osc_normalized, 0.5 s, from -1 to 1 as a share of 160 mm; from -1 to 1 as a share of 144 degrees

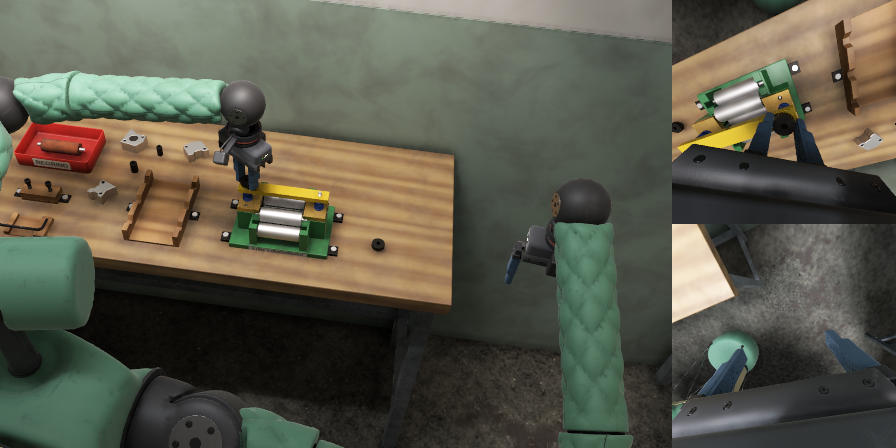R 510 -714 235, 0 0 -100, 0 -100 0, 110. L 677 -97 145, 0 0 -100, 44 90 0, 29. Base. Camera -305 -482 1228, 64 12 -76, 25 -97 6

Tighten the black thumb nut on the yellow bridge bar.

[0.000, 0.000, 0.000, 0.000, 0.000, 0.000, -1.00, 0.000, -0.002, 0.000, 0.000, 0.000, -0.191, 0.27, 0.000, 0.000, 0.000]
